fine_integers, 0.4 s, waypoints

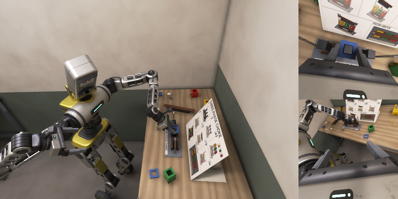R 246 -263 395, 38 72 -58, 83 -54 -13, 110. L 533 188 109, 60 24 -76, 37 -93 0, 53. Base. Camera 779 -536 988, -38 68 -63, 90 43 -8
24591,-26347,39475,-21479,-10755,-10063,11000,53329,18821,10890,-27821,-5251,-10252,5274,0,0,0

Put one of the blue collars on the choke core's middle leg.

24524,-26417,39463,-21476,-10759,-10066,11000,53288,18777,7020,-27822,-5246,-10255,4274,-31,0,-1
